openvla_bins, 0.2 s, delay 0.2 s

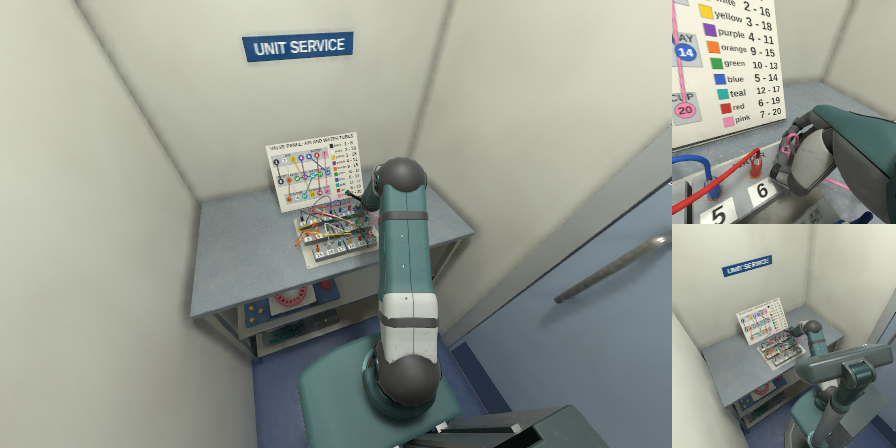R 97 -85 1040, -40 38 83, 54 -63 55, 0, tips 17 35 106, 21 55 108, 6 44 64. Base. Head -19 47. Camera 740, 0 -68 -73

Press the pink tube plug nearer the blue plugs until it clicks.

128 130 129 128 128 128 0 128 131 125 128 125 126 128 128 128 128 128 128 128 128
